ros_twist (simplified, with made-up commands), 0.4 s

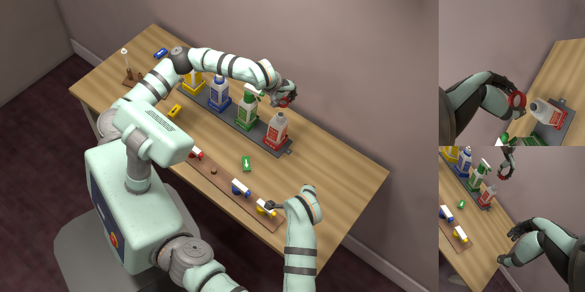R 429 -262 306, 0 0 -100, 87 50 0, 40, tips 12 13 105, 20 65 106, 6 66 105. L 620 79 258, 0 1 -100, -100 0 0, 34, tips 14 -16 104, 21 -62 105, 5 -62 105. Base. Camera -6 -549 1385, 27 44 -85, 86 -51 0

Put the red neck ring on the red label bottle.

right_twist: {linear: {x: 0.001, y: 0.005, z: 0.001}, angular: {x: 0.00, y: 0.00, z: 0.00}}
right_gripper: {position: 0.041}
right_thumb: {thumb_x: 0.000, thumb_y: 0.000, thumb_z: 0.000}
right_index: {index_x: 0.000, index_y: 0.000, index_z: 0.000}
right_middle: {middle_x: 0.000, middle_y: 0.000, middle_z: 0.000}
left_twist: {linear: {x: 0.000, y: 0.003, z: -0.001}, angular: {x: -0.01, y: 0.00, z: 0.00}}
left_gripper: {position: 0.018}
left_thumb: {thumb_x: 0.000, thumb_y: 0.000, thumb_z: 0.000}
left_index: {index_x: 0.000, index_y: 0.000, index_z: 0.000}
left_middle: {middle_x: 0.000, middle_y: 0.000, middle_z: 0.000}
cmd_vel: {linear: {x: -0.001, y: 0.003}, angular: {z: 0.000}}
